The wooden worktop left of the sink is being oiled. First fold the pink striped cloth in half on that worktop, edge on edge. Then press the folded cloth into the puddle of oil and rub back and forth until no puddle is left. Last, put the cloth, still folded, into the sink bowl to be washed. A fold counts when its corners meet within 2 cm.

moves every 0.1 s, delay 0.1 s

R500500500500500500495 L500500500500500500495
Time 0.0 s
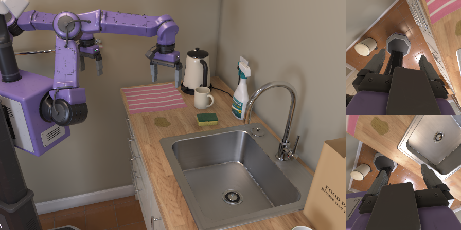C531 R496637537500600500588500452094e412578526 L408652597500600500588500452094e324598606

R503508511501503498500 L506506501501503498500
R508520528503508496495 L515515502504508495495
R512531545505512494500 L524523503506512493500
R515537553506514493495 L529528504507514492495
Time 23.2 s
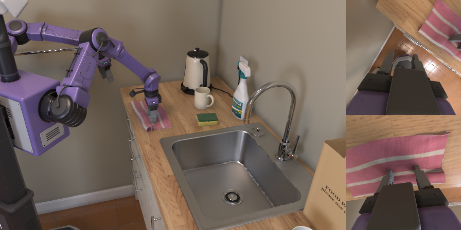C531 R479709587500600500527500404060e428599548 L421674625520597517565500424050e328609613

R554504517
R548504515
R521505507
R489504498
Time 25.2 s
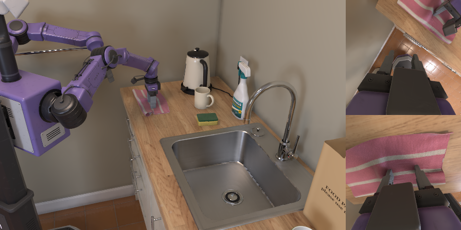C531 R475709623500600500527500404060e433620559 L421674625519597517565500424050e328609613

hold
hold
R501490498
R503477494500500500495
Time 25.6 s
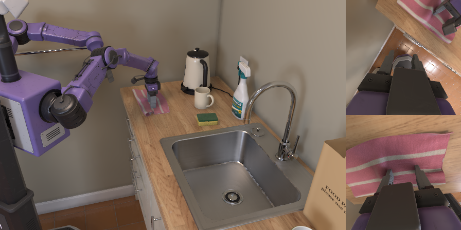C531 R475709623500600500527500404060e433620559 L421674625519597517565500424050e328609613

R510470486
R517471476500500500487
R525479467
R531486462500500500480
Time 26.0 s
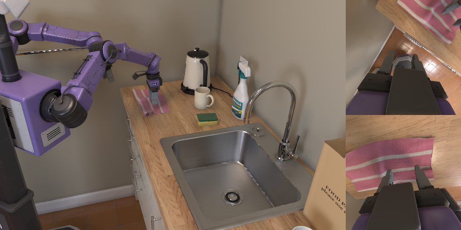C531 R478701618500600500528500404059e433613556 L421674625519597517565500424050e328609613

R535492459
R534494460
R524496471
R512497484
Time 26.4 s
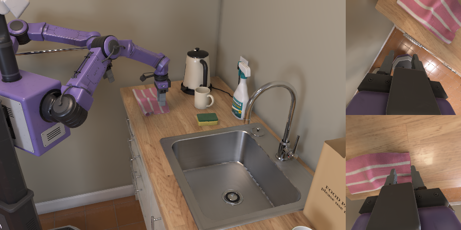C531 R490698604500600500527500404040e438605549 L422674625519597517565500424050e328609613

hold
hold
hold
hold
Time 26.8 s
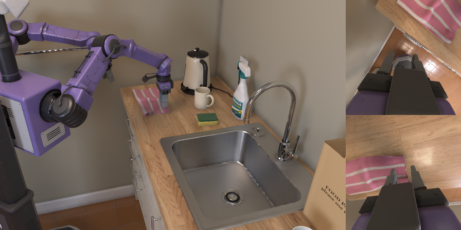C531 R491697602500600500527500404040e439604549 L421674625519597517565500424050e328609613

hold
R501514501502500501500
R501526502504501501500
R501532502504501502500
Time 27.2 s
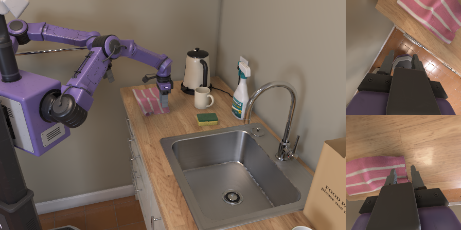C531 R491699602500600501527501404040e439605549 L421674625519597517565500424050e328609613

R501527502e505512505
R501521501502500501500e503510504
R500515501
R499510500
